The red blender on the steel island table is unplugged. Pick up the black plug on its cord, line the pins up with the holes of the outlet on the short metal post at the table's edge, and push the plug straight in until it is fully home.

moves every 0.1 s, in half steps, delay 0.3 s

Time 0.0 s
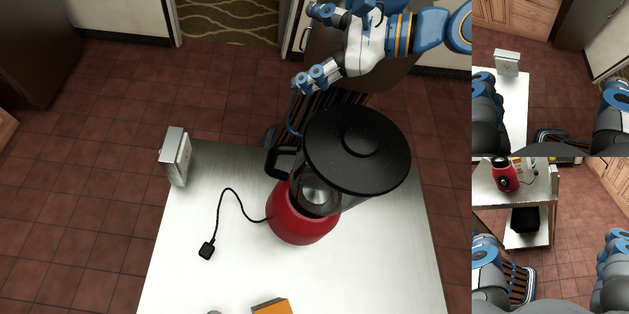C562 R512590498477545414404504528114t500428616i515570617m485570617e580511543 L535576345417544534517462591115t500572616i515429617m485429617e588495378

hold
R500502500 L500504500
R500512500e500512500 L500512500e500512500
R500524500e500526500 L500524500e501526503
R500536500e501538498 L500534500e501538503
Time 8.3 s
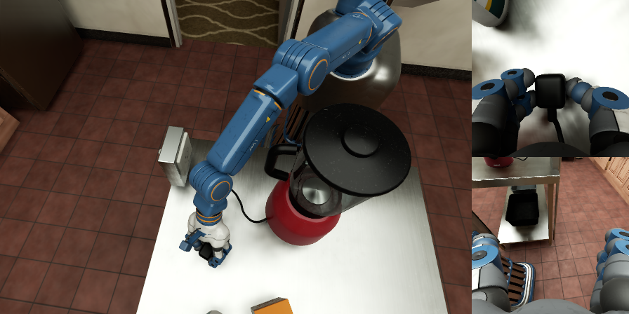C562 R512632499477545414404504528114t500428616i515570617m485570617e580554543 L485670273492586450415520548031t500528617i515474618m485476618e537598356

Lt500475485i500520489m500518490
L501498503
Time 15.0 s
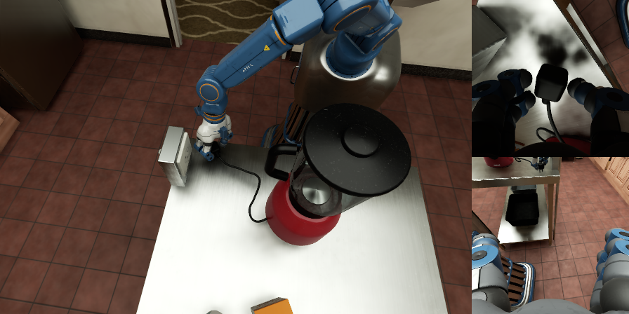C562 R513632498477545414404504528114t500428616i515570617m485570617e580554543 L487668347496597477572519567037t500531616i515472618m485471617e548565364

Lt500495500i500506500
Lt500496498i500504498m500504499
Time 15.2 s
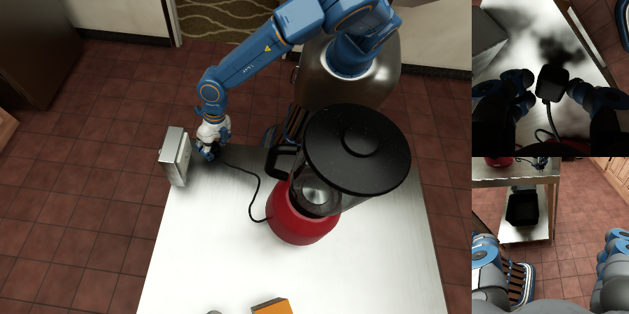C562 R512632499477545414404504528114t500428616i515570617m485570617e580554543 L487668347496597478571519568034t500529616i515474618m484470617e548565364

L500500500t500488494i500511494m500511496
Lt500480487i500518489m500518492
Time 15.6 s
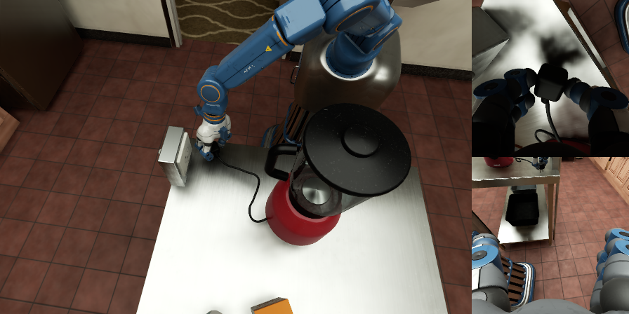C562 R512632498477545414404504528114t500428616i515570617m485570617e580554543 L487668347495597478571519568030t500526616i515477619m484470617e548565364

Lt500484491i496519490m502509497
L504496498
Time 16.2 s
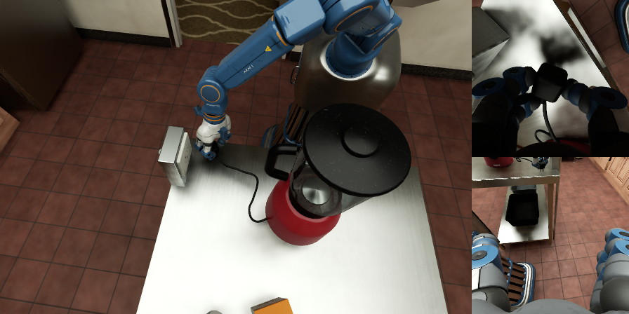C562 R512632499477545414404504528114t500428616i515570617m485570617e580554543 L487668347495597478571519568023t500523614i518477617m484477615e548564364

L509488497m503506498
L506492499
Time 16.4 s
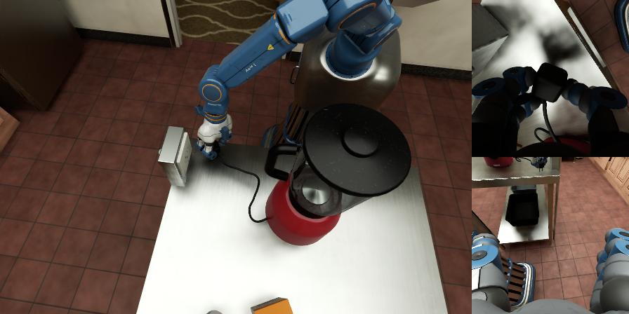C562 R512632498477545414404504528114t500428616i515570617m485570617e580554543 L488667347495597478571519568023t500523614i518477617m484477616e550563364

hold
Li494517491
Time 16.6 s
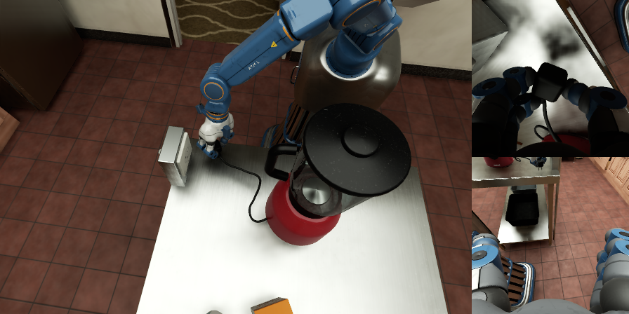C562 R512632499477545414404504528114t500428616i515570617m485570617e580554543 L489665347495597478571519568023t500523615i518477617m484477616e551562364

hold
L503498499
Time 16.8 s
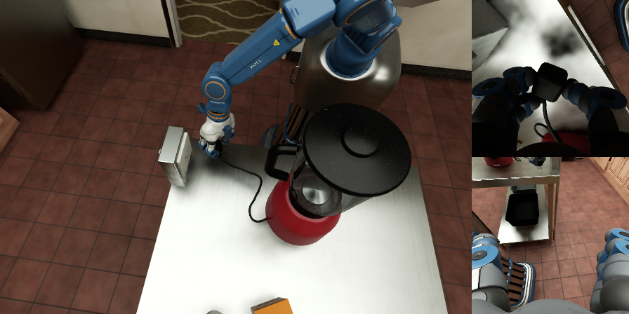C562 R512632498477545414404504528114t500428616i515570617m485570617e580554543 L490664346495597478571519568023t500523614i518477617m484477616e551561365

L508492498500496507500
L512486496502490516500i493517491m504505498
L514480493505482525500
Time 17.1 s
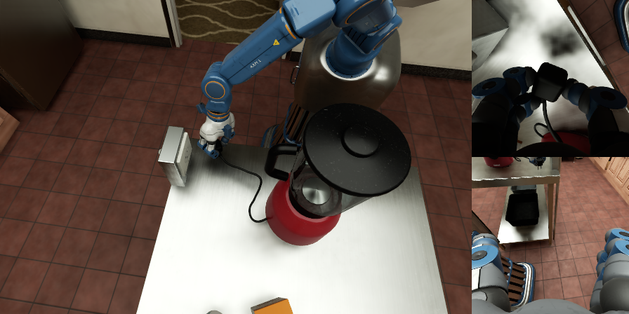C562 R512632498477545414404504528114t500428616i515570617m485570617e580554543 L490664346495597478571519568023t500523614i518477617m484478616e551561365

L513480492508476532500
L509482489511472538500
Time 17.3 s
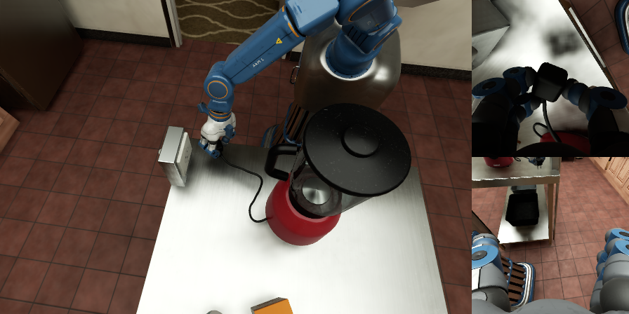C562 R512632498477545414404504528114t500428616i515570617m485570617e580554543 L491663346491597478568522570023t500523614i518477617m484478616e554559365

L506482487514470540500i492517490m505505497
L504484486516470542500
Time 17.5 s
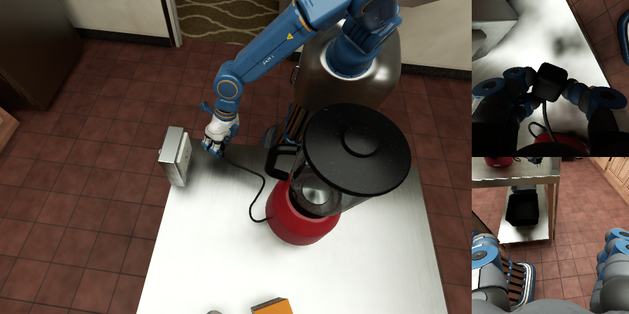C562 R512632499477545414404504528114t500428616i515570617m485570617e580554543 L492661345484596479561526575023t500523614i517477617m484477616e556557365

L503488485518470541500
L499490487521472540500
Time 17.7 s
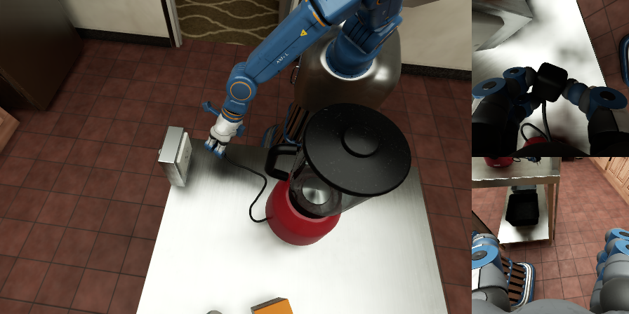C562 R512632498477545414404504528114t500428616i515570617m485570617e580554543 L493660344472594481548531582023t500523614i517477617m484477616e560553366

L497492483521472540500e498494511
L495492482523472542500i491517490m505505498
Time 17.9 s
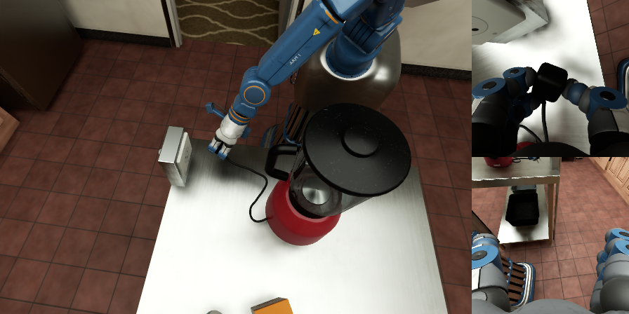C562 R512632498477545414404504528114t500428616i515570617m485570617e580554543 L494658343459590483533532589023t500523614i517477617m484477616e563551367

L493492486524474540500t500486492i491518490m505506498
L495494482527474539500
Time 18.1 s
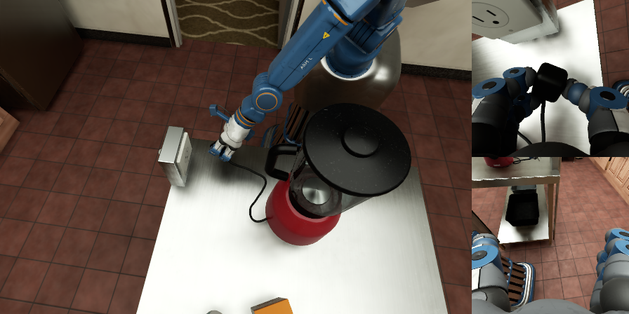C562 R513632498477545414404504528114t500428616i515570617m485570617e580554543 L493657340445582485515527595023t500523614i517477617m484477615e564550368

L492494483528476540500t500487493i490518490m505505498
L491494482527476542500t500486492i490518489m506506497
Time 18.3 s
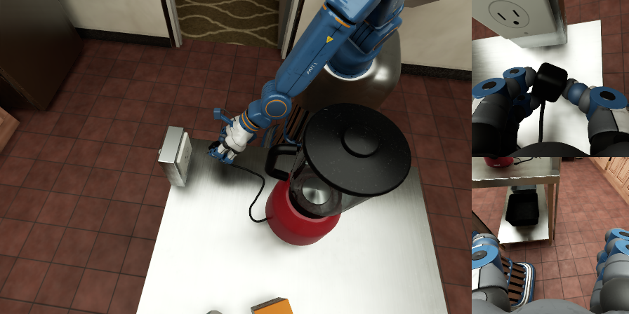C562 R512632499477545414404504528114t500428616i515570617m485570617e580554543 L493656339437576486505522597023t500523614i517477617m484477615e564550368

L489496483527480542500
L488496485527484542500
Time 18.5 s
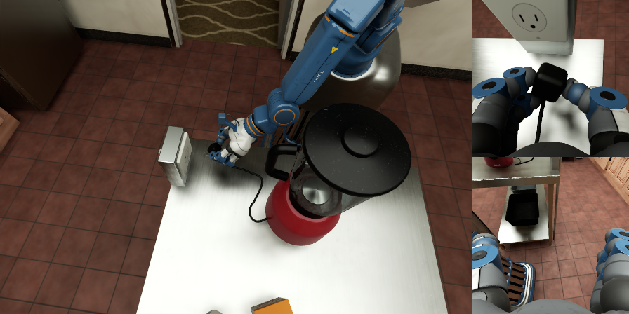C562 R512632499477545414404504528114t500428616i515570617m485570617e580554543 L492656337428568487493511599023t500523614i517477617m484477616e564551366

L487494484527486542500
L488496485525490538500i490519489
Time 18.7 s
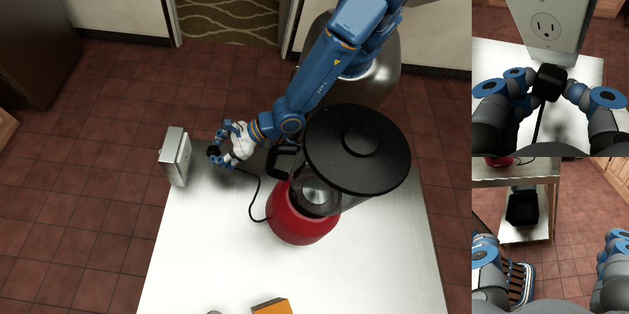C562 R513632498477545414404504528114t500428616i515570617m485570617e580554543 L491655335419557486483499599023t500523614i517477617m484477616e564554363

L491496489521494530500
L493496493513496523500i489518489m506505498
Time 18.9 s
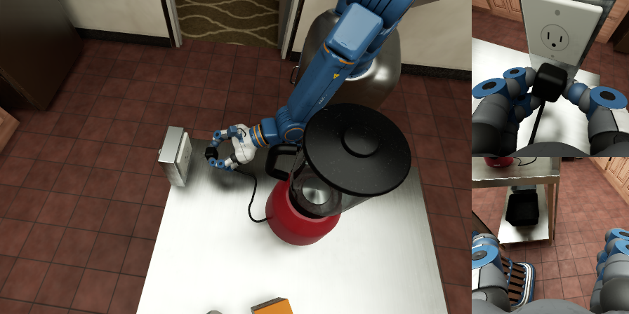C562 R512632499477545414404504528114t500428616i515570617m485570617e581554543 L490655334412545487478486597023t500523614i517477617m484478616e563558359

L493498496509498516500t500487493m506504498
L498500496504500508500t500486492i489519489m506505498
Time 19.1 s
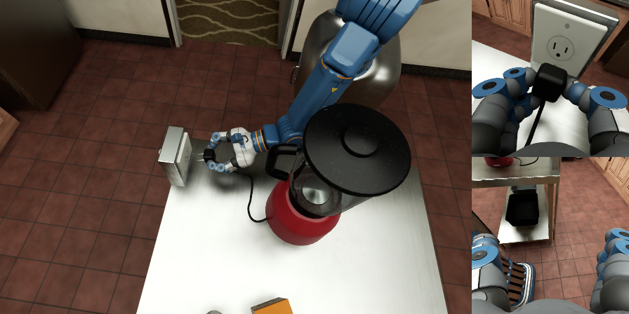C562 R512632498477545414404504528114t500428616i515570617m485570617e580554543 L488655332407534487478474594023t500523614i517477617m484478615e562563355

Lt500484490i489521487m507507497
Lt501482489i490522486m507509496
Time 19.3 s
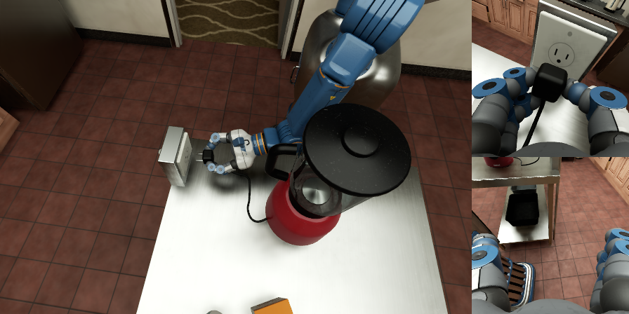C562 R512632498477545414404504528114t500428616i515570617m485570617e581554543 L488654331405528488479469593023t500523614i517477617m484477616e562566353

Lt501481488i490523485m507510496
L499498502502500501500t501480488
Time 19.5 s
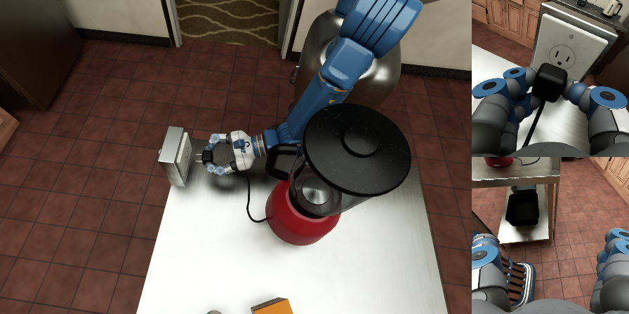C562 R512632498477545414404504528114t500428616i515570617m485570617e581554543 L487654331404526488480467592023t500523614i517477617m484477616e562567352

L496498502501502503500i489524484m507510495
L493498500501506503500
L490498501501508503500
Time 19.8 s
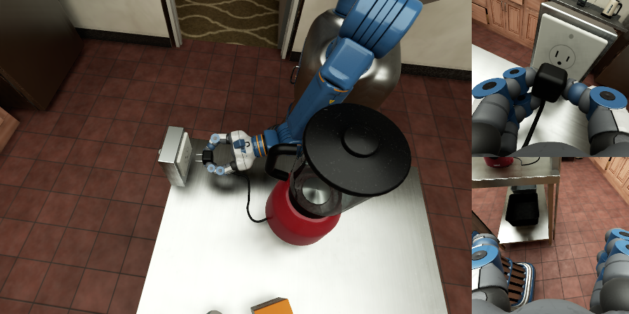C562 R512632499477545414404504528114t500428616i515570617m485570617e581554543 L487654331404526488480467592023t500523614i517477617m484478616e562567352

L490498501501510503500
L490498501501510503500
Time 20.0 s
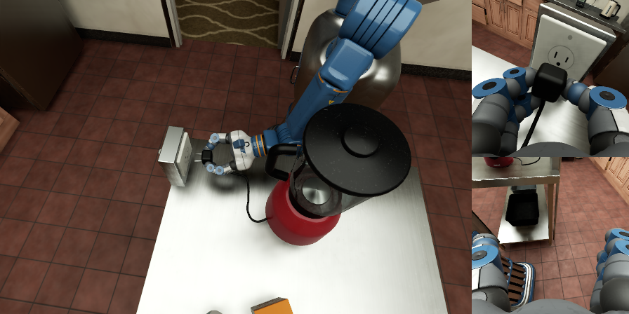C562 R512632499477545414404504528114t500428616i515570617m485570617e580554543 L487654331404525489481467592022t500522614i517477617m484478616e562568352

L491498499501506503500
L492498502501504503500
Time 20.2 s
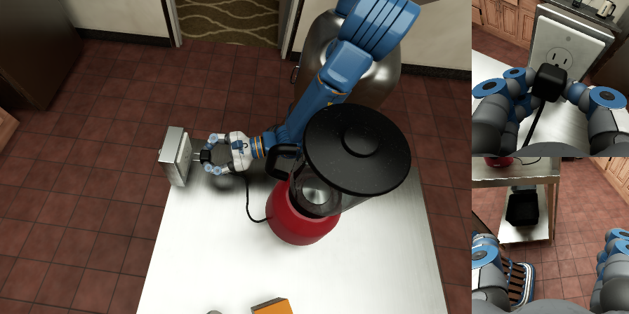C562 R512632498477545414404504528114t500428616i515570617m485570617e580554543 L486654331403524493484466593022t500522614i517477617m484478616e562568351

L492498502
L490498501
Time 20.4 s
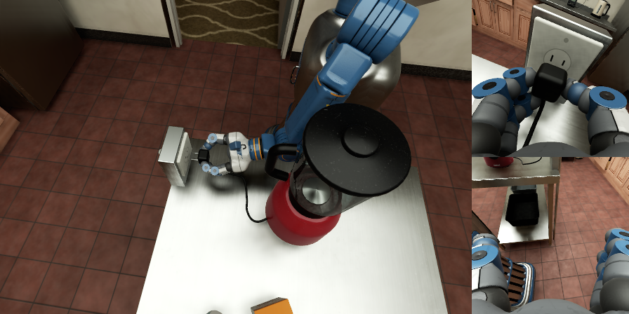C562 R512632498477545414404504528114t500428616i515570617m485570617e580554543 L485654331403524496488466593022t500522614i517477617m484478616e561569351

L490500501
L491500503
